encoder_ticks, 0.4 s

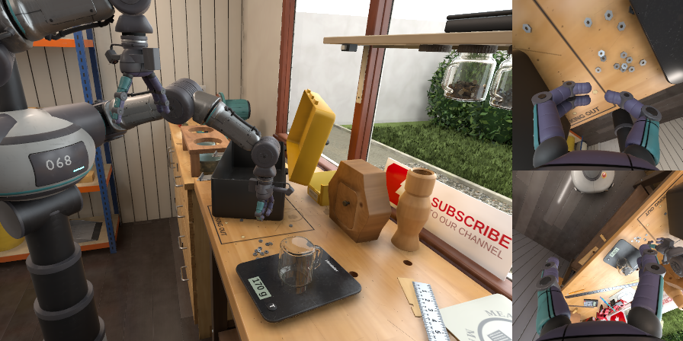R joints 143 -11 56 41 155 106 135, 325 23 357, 0 0 -100, 0 100 0, 83, tips 0 -50 96, 8 49 97, -8 49 97. L joints 113 4 -16 59 15 -56 78, 437 267 70, 0 0 -100, 12 -99 0, 13, tips 0 13 84, 8 -11 84, -8 -11 85. Torso joints 390. Camera 722 -346 462, -42 83 -37, 89 46 3
3672,1918,2680,2518,3809,3253,3585,83,0,-50,96,8,49,97,-8,49,97,3339,2095,1869,2717,2221,1407,2935,13,0,13,84,8,-11,84,-8,-11,85,390

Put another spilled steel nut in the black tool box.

3672,1918,2680,2518,3809,3253,3585,83,0,-50,96,8,49,97,-8,49,97,3228,2106,1881,2660,2238,1461,2955,12,0,13,84,8,-11,84,-8,-11,85,390
